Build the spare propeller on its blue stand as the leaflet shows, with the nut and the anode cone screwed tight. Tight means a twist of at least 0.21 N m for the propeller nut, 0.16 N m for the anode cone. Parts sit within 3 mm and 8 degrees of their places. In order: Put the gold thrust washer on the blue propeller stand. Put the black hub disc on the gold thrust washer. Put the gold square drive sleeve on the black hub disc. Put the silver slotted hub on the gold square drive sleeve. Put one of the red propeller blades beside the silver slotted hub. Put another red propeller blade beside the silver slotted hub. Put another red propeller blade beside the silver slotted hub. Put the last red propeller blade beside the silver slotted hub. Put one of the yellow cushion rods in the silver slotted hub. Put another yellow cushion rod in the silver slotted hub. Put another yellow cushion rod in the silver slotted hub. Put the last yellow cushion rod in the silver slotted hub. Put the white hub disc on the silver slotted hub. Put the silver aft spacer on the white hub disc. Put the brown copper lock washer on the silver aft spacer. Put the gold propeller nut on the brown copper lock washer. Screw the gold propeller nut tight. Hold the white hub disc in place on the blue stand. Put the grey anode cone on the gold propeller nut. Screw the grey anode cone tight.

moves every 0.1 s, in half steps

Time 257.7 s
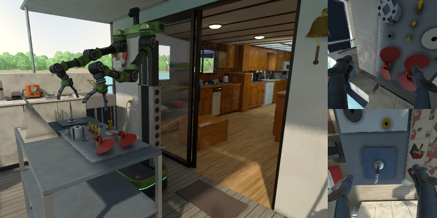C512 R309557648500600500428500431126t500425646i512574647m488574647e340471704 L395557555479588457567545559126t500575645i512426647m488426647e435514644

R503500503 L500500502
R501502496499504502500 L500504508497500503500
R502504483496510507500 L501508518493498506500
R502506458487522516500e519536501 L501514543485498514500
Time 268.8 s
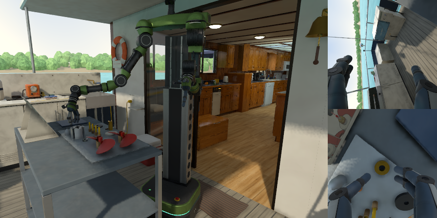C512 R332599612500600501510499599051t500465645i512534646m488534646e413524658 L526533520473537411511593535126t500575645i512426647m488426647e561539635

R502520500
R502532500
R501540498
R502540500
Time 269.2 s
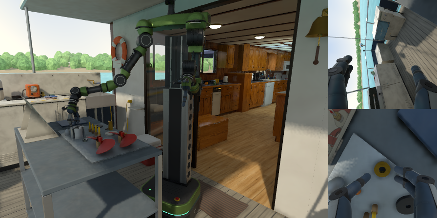C512 R332603612500600501510499599051t500465645i512534646m488534646e411523657 L526533520473537411511593535126t500575645i512426647m488426647e561539635

R502538500
R502528501
R500520500
hold
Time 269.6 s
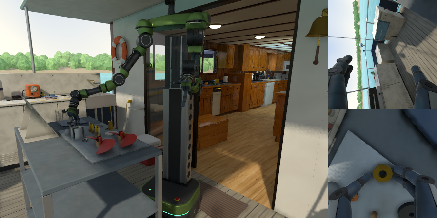C512 R332609611500600501510499599051t500465645i512534646m488534646e409522656 L526533520473537411511593535126t500575645i512426647m488426647e561539635

hold
R502502501
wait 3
Rt500500501
Rt500505500i500495500m500495500
hold
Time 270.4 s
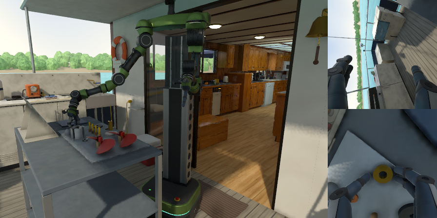C512 R332609611500600501510499599051t500466646i512533646m488533646e409521656 L527533520473537411511593535126t500575645i512426647m488426647e561539635

Rt500505500m500495500
Rt500505500i500495500m500495500
Rt500505500i500495500m500495500
Rt500505500m500495500
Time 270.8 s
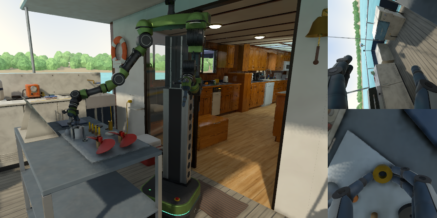C512 R332609611500600501510499599038t500472645i512527647m488526647e409521656 L527533520473537411511593535126t500575645i512426647m488426647e561539635

Rt500502500i500500501m500495500
Ri500499500m500499500
Rt500505499i500496499m500497499
Rt500509497i500493498m500495498
Rm500494498
Rt500509497i500493498m500494498
R500498502t500508498
R502494501
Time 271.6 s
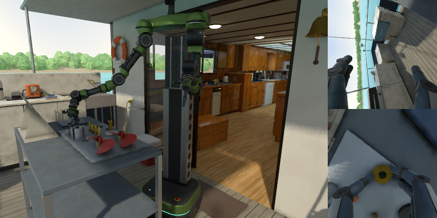C512 R332609611500600501510499599036t500473645i512526646m488525646e409522656 L526533520473537411511593535126t500575645i512426647m488426647e561539635

R500482502
R500466502
R500458500
R502462500
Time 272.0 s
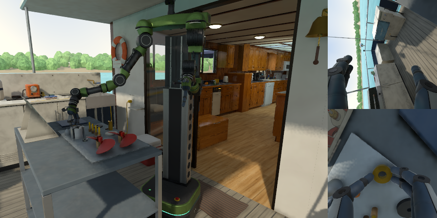C512 R332604612500600501510499599036t500473645i512526646m488525646e411523657 L526533520473537411511593535126t500575645i512426647m488426647e561539635

R502474500
hold
hold
hold
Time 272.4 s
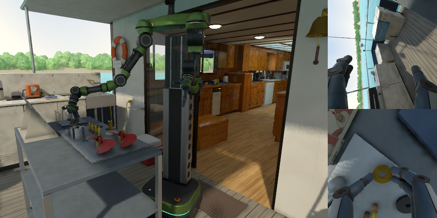C512 R332602611500600501510499599036t500473645i512526646m488525646e412524657 L526533520473537411511593535126t500575645i512426647m488426647e561539635

R498488507
R494472516500502500500
R485444537500506500500
R474422558500512500500
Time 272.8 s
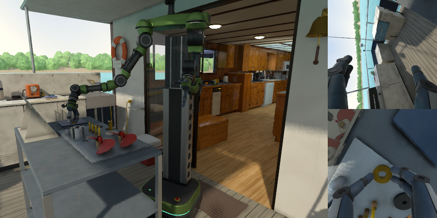C512 R330596615500600501512499599036t500473645i512526646m488525646e412524659 L526533520473537411511593535126t500575645i512426647m488426647e561539635

R461406580500516502500
R454400594500520502500
R450400604500522500500
R448400606500522500500
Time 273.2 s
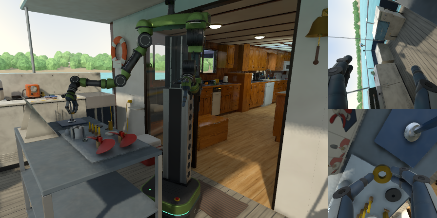C512 R323582627499600501521500598036t500473645i512526646m488525646e412525664 L526533520473537411511593535126t500575645i512426647m488426647e561539635

R448404610502522500500
R446408611502522500500
R444416613502522501500
R446426611500522502500
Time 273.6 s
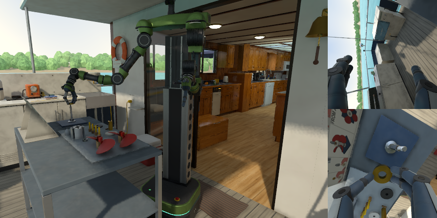C512 R313565647499600501535499594036t500473645i512526646m488525646e405521670 L526533520473537411511593535126t500575645i512426647m488426647e561539635

R451446599500518502500
R460468585500516500500
R474494558
R486510534502506500500
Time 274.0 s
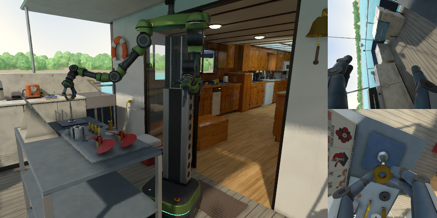C512 R306561660499600501543499590036t500473645i512526646m488525646e400517675 L526533520473537411511593535126t500575645i512426647m488426647e561539635

R495514514
R499508504
hold
hold
R504504499
